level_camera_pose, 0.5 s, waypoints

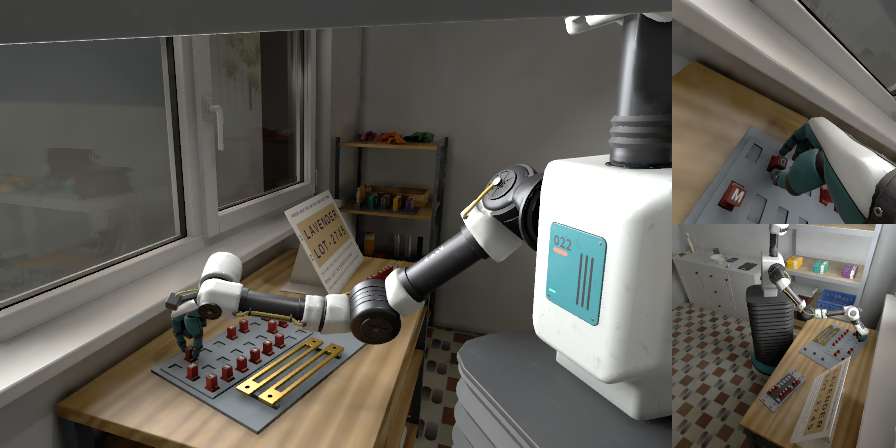R -315 506 840, 0 100 0, -82 1 57, 12, tips 15 27 125, 15 65 126, 6 43 74, -9 40 66, -21 39 60. Base. Camera 544, 0 25 97, 100 -2 0
R421627460500600500418501557012t500500500i500500500m500500500r500500500l500500500 B500500500

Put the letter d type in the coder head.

R421628460500600500418501557000t500507499i501488499m500500499r499500499l500500499 B500500501
